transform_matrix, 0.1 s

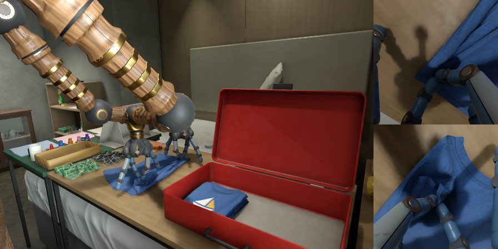R 479 175 37, 0 0 -100, -31 95 0, 0, tips 0 -8 180, 129 0 171, -1 11 180, -115 0 177. L 770 251 35, 0 0 -100, -95 -32 0, 0, tips 0 13 176, 116 0 177, 0 -6 175, -116 0 177. Base. Camera 54 -756 502, 58 78 -23, 79 -61 -4
right matrix: -0.951 -0.310 0.003 0.479 -0.310 0.951 -0.002 0.175 -0.002 -0.003 -1.000 0.037; gripper: 0.000; thumb: 0.000 -0.008 0.180; index: 0.129 0.000 0.171; middle: -0.001 0.011 0.180; ring: -0.115 0.000 0.177
left matrix: 0.317 -0.948 -0.001 0.770 -0.948 -0.317 -0.001 0.251 0.001 0.001 -1.000 0.035; gripper: 0.000; thumb: 0.000 0.013 0.176; index: 0.116 0.000 0.177; middle: 0.000 -0.006 0.175; ring: -0.116 0.000 0.177
base: 0.000 0.000 0.000

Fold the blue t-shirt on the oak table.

right matrix: -0.951 -0.310 0.002 0.479 -0.310 0.951 -0.001 0.175 -0.002 -0.002 -1.000 0.037; thumb: 0.000 0.011 0.169; index: 0.130 0.000 0.171; middle: 0.000 -0.015 0.164; ring: -0.116 0.000 0.177
left matrix: 0.317 -0.948 0.000 0.771 -0.948 -0.317 0.000 0.250 0.000 0.000 -1.000 0.036; thumb: 0.000 0.003 0.170; middle: 0.000 0.009 0.165
